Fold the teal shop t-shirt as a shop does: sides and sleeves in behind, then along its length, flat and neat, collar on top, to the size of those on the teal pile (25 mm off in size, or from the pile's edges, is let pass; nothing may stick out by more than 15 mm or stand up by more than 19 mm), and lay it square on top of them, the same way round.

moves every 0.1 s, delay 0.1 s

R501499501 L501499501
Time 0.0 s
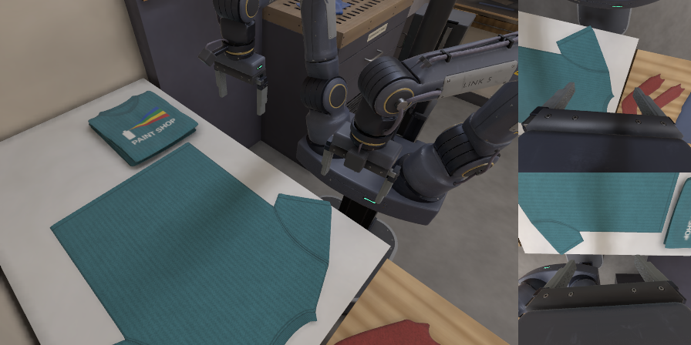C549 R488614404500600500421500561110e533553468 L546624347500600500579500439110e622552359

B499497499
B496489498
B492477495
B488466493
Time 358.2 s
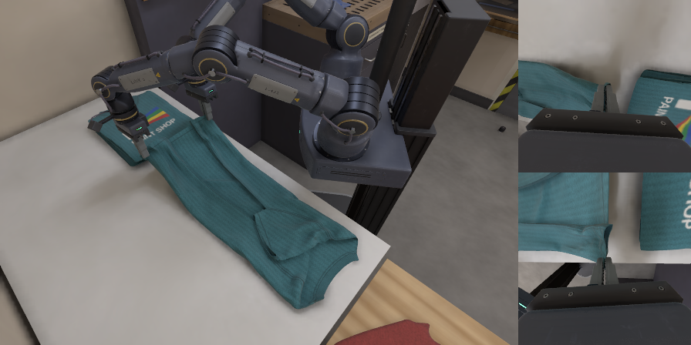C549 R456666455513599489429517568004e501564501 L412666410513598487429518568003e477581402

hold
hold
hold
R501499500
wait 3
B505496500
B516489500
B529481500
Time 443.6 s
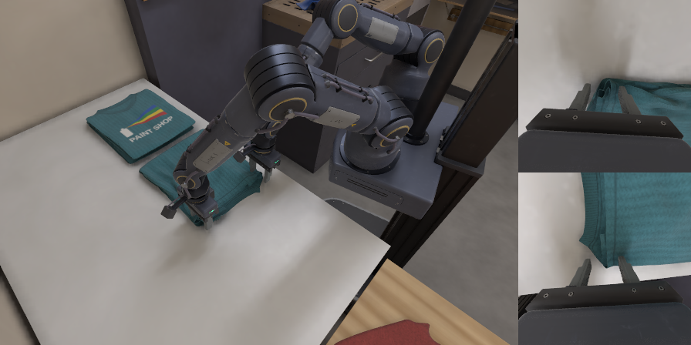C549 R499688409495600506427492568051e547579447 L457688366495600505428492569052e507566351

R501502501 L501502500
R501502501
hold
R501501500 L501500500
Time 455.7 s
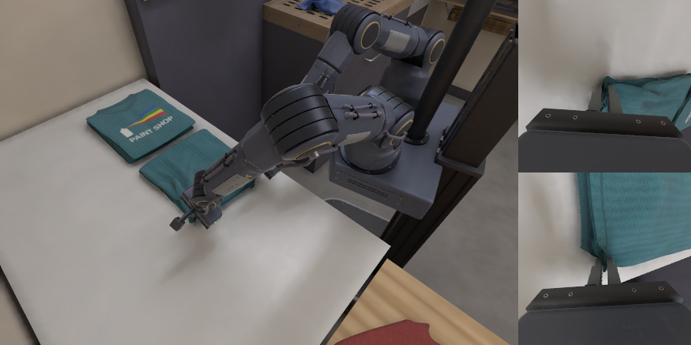C549 R495690413471592527433461563009e556579430 L453689370472592527433461564010e513573336

R501499502 L501498500
R501497502500500499497 L501496501500499500497
R501494502 L500494501
R500492502 L500492501500500500500
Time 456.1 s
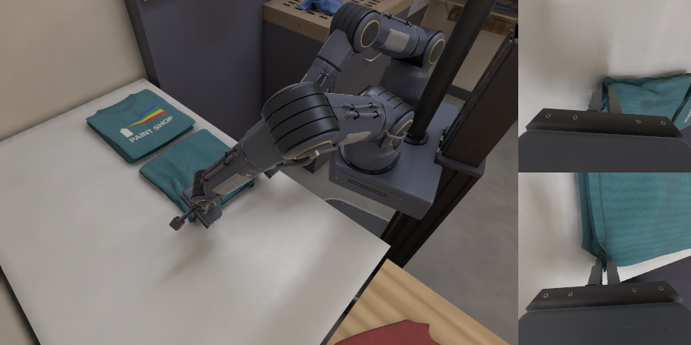C549 R495689413472592527433461563008e556578431 L453688370472592527433461563009e514572336

R500490502 L500490501
R500488502 L501488501
R499486502 L500486501
R499484503 L499484502
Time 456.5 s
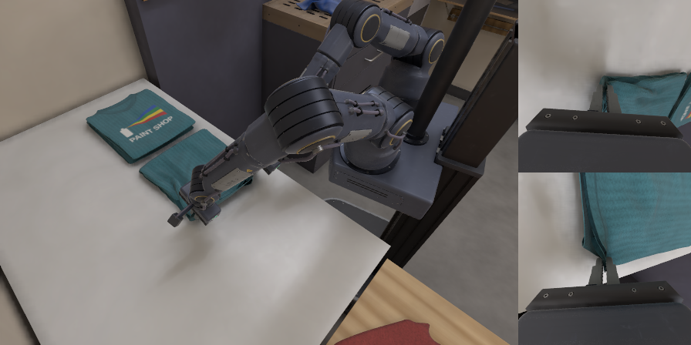C549 R495685414472592527433462563006e556576432 L453685370472592527433461563007e515569337

R499481504 L498482503
R498478504 L497479504
R498477504 L497477505499500499500
R498478504500500499500 L496476505
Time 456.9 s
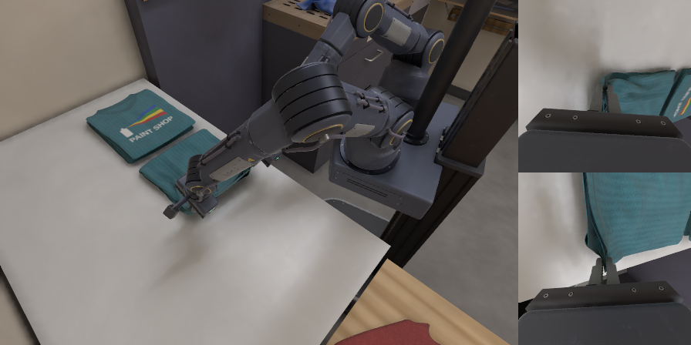C549 R493677415472592526433462563006e557571435 L452677371472592527433461563007e517565338

R498479504 L496477504
R498480503 L497479504
R498482502499500500500 L498483503
R499489502 L499489502
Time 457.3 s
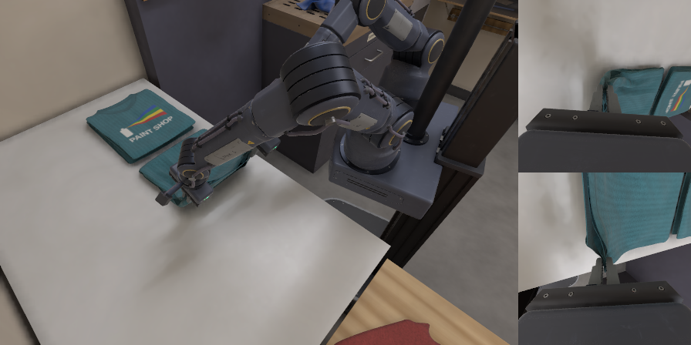C549 R492668417473593526433462564006e558566439 L450668373473593526433463564007e520559341

hold
hold
L501499500
R502499500
hold
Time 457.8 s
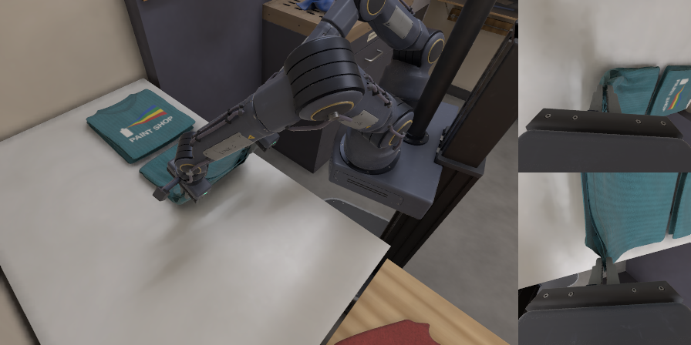C549 R492666417473593525432463564006e558565440 L449665374473593526433462564007e521558341

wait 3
R500495502 L501495501
R499491502 L500491502499500499500
R499488503 L499488503
R499487503499500499500 L499487503
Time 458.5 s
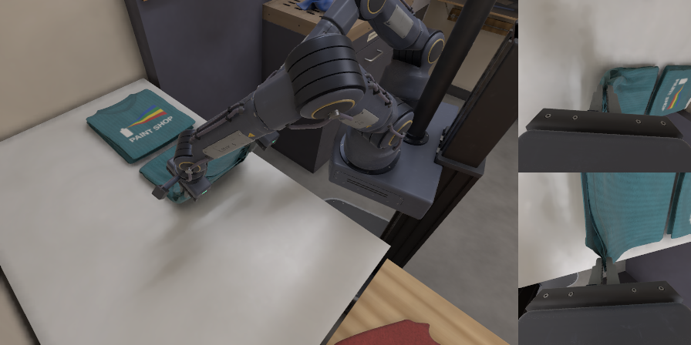C549 R491664417473593525432463564006e559564441 L449664374473593526432463564007e521557342

R499486503 L499485503499500500500
R499485503499501499500 L499484503499500499500
R499484504 L498483503499500499500
R498483504499500499500 L498483503499500499500
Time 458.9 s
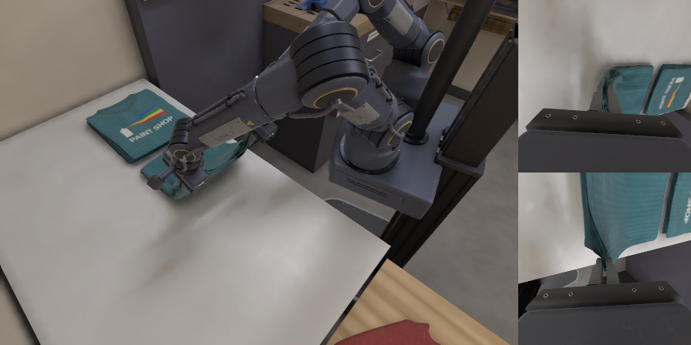C549 R490658418475594524432465565006e559562443 L448658375474594524432465564007e522555344

R498482504499500499500 L499482503498500499500
R498481504499500499500 L499481504498500498500
R499480504498500498500 L499480504498500498500
R499480504498500498500 L499480504498500498500
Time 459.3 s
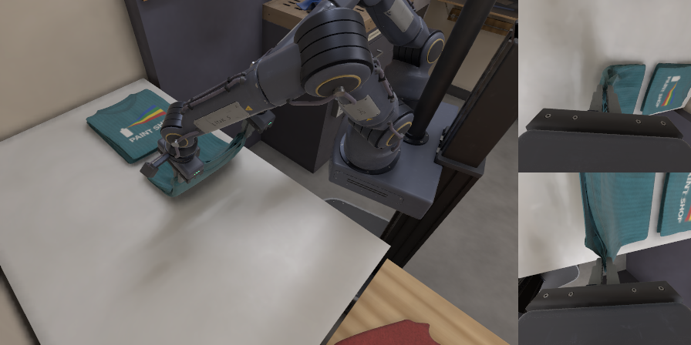C549 R489651420476594523432467565006e560559447 L447651377477595522431468565007e524552347

R499479505498500498500 L499479504498500498500
R499479505498500498500 L499479504498500498500
R499479505498500498500 L498478504498500498500
R499478505498500498500 L499478505498500497500
